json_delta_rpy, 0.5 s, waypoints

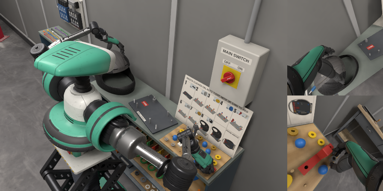R 408 -421 33, -1 -1 -100, 35 -94 0, 29, tips 15 25 124, 24 69 125, 6 69 125, -10 41 66, -22 39 60. L 464 379 311, -1 1 -100, -99 16 1, 96, tips 15 12 123, 21 -106 124, 4 -106 125, -13 -107 122, -28 -104 102. Base. Camera -300 -809 1095, 50 60 -62, 76 -65 0

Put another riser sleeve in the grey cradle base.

{"right": {"position": {"x": 0.1, "y": 0.1, "z": 0.1}, "grip": 0.15, "thumb": {"thumb_x": 0.1, "thumb_y": 6.1, "thumb_z": 0.0}, "index": {"index_x": 0.0, "index_y": -8.6, "index_z": 0.1}, "middle": {"middle_x": 0.0, "middle_y": -8.6, "middle_z": 0.1}, "ring": {"ring_x": 0.0, "ring_y": 0.1, "ring_z": 0.0}, "little": {"little_x": 0.0, "little_y": 1.0, "little_z": -1.3}}, "left": {"position": {"x": -0.1, "y": 0.0, "z": 0.4}}, "base": {"forward": -0.1, "left": 0.0, "turn_left": 0.0}}
